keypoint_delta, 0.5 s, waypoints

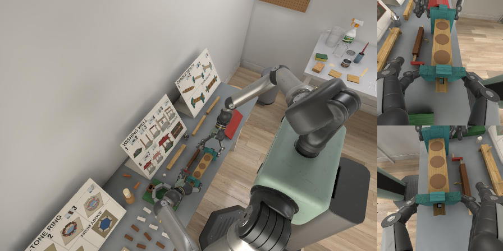R 146 1212 701, -32 75 -58, -86 2 51, 74, tips 0 -50 145, 23 77 145, 0 43 146, -23 84 143. L 37 1224 521, 44 62 66, 84 -3 -54, 75, tips 0 51 144, 23 -78 145, 0 -42 143, -23 -78 145. Base. Camera 1295, 1 81 59, 100 -1 0

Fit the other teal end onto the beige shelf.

R499511499483496504509495489t500534494i500500500m500453484r500505497 L505495509483511499508512483t500468495i500499500m500543487r500499500 B500500500
